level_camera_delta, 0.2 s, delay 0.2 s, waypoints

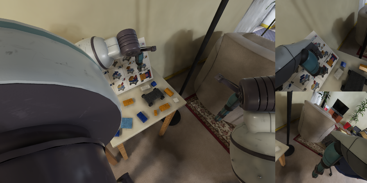R 379 453 245, 0 100 0, 85 0 52, 119, tips 21 -14 152, 30 130 154, 6 130 155. L 12 495 566, 12 99 2, 0 2 -100, 41, tips 22 -27 153, 30 -88 154, 6 -89 154. Base. Head 58 53. Camera 1452, 0 80 60, 100 0 0

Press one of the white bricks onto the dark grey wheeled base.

R500500500500500500500 L528572494500469509501t500501500i500500500m500500500 B500500500 E499500
